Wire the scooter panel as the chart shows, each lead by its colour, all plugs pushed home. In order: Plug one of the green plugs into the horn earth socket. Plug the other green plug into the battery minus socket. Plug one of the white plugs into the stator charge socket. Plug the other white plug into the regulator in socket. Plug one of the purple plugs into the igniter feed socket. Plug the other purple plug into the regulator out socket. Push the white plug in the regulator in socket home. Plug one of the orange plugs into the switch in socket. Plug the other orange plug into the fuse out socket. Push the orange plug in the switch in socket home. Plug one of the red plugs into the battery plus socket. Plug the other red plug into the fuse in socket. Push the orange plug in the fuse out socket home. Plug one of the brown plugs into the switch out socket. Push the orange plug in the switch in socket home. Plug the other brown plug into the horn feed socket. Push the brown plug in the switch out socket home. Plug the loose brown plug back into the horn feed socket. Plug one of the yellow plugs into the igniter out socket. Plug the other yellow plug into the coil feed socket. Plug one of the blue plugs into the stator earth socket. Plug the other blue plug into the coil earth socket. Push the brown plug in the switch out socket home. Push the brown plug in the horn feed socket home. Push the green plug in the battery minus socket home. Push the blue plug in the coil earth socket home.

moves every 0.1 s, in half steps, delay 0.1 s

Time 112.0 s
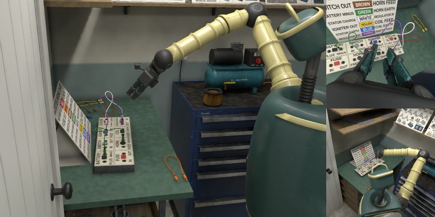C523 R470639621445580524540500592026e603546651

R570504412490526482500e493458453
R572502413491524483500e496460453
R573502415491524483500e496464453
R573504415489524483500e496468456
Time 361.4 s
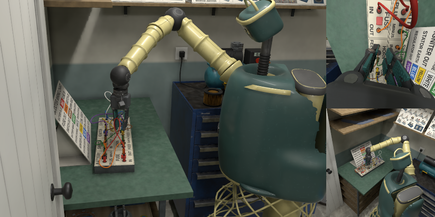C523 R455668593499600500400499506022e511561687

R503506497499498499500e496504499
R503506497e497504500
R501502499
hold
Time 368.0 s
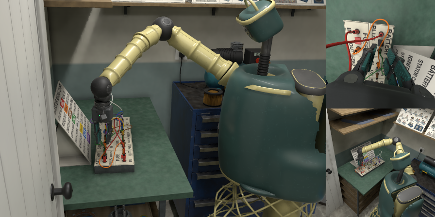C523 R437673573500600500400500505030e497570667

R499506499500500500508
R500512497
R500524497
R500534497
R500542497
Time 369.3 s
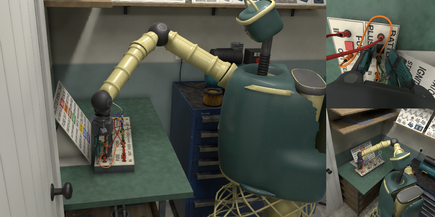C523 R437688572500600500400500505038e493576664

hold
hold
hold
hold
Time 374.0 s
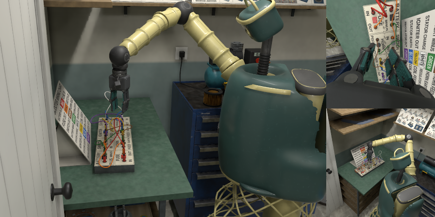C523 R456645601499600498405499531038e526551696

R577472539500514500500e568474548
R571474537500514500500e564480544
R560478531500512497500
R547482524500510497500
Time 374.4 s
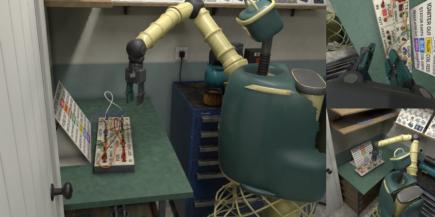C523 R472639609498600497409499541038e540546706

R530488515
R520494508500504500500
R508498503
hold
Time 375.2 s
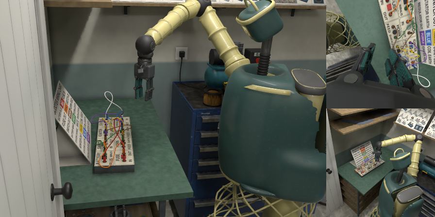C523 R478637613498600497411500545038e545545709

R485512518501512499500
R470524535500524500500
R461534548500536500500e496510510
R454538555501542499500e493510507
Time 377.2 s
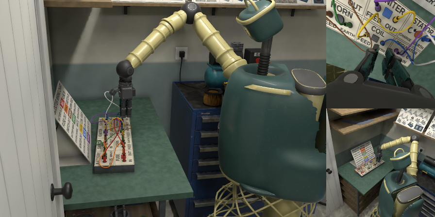C523 R453673643500600499465500594020e533555709

hold
hold
R499512501e494508503
R500526503e487514501
R500540503e482516499
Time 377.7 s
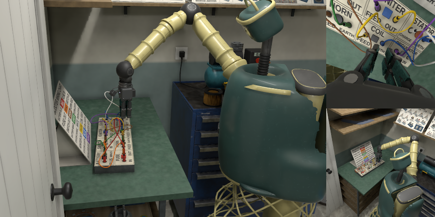C523 R453676643500600500465500594020e532556710

R500548500e477518494
R500546500e477518494
R500540500e482516496
R500526500e487510496
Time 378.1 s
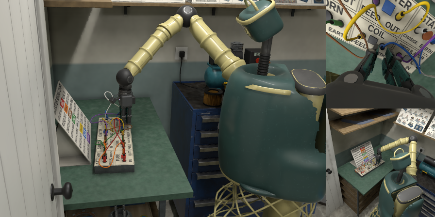C523 R453686644500600500465500594020e527560709

R501516499500498500500e492506497
Re496502499
hold
hold
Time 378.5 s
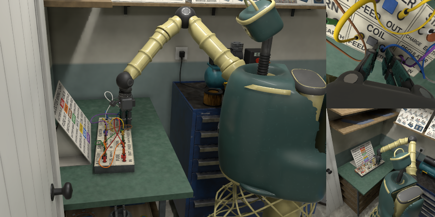C523 R453688644500600500464500593020e526560708

R500500500501500501480
hold
hold
hold
hold
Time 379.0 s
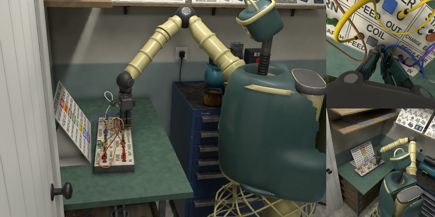C523 R453688644500600500464500593011e526560708

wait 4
R503502500
R503504500
R503506500
R501508501
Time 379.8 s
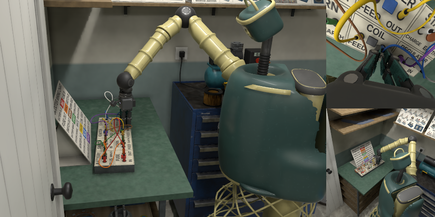C523 R453688643499600500464500593011e526560708

R501512501
hold
R501512501
hold
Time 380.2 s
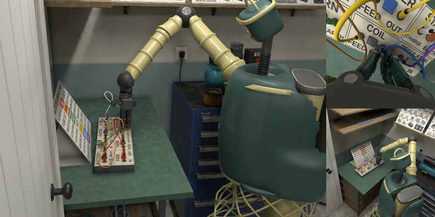C523 R453688643498600500464500593011e526560708

hold
R501508501
R501502499501500496515
R501502499501500496510
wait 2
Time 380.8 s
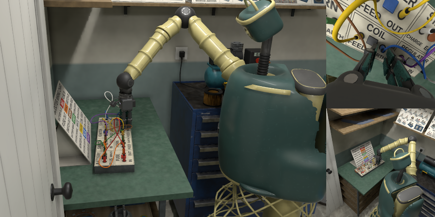C523 R453689643500600500464500593021e526560708

hold
hold
R500498500
R500490500e506502506
R500480500e511498508
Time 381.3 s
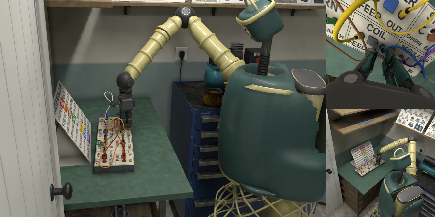C523 R453688643500600500464500593021e526560708

R500466500e516488507
R499452499e521482507
R500440497e527478507
R499430499500500500510e533476507
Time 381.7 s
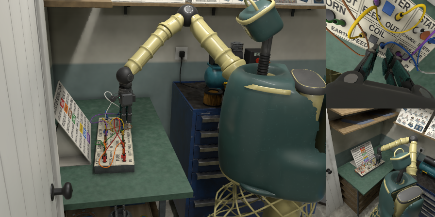C523 R453678643500600500464500593021e531557710

R497418500e537472506
R494406500500502500520e537472503
R487400499501504496500e525472494
R480404500503504492530e511476483
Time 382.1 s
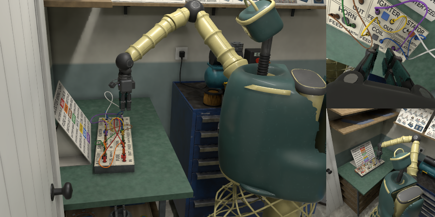C523 R452659644501600500466500594021e538551710

R472408500503506489500e501480476
R472418500504506487539e494484472
R476430501504506490500e490486473
R480444500504504493500e493490479
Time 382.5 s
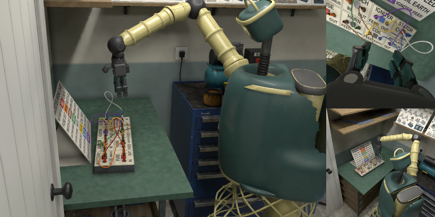C523 R447640644509600502470500595060e538547705

R486462500503502494500
R492478500
hold
R499498499500502500500
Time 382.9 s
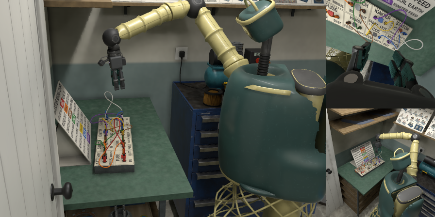C523 R445635644511599503471500596060e537546703

hold
hold
R500500500
hold
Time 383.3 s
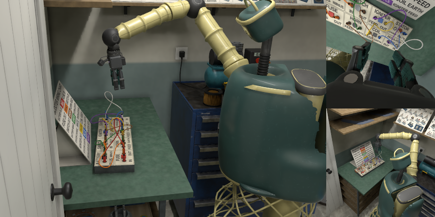C523 R444635644511599503471500596060e537546703

hold
hold
hold
hold
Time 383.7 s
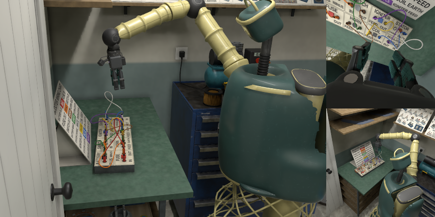C523 R444635644511599503471500596060e537546703

hold
hold
hold
hold
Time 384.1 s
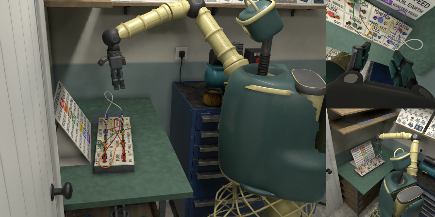C523 R444635644511599503471500596060e537546703

done
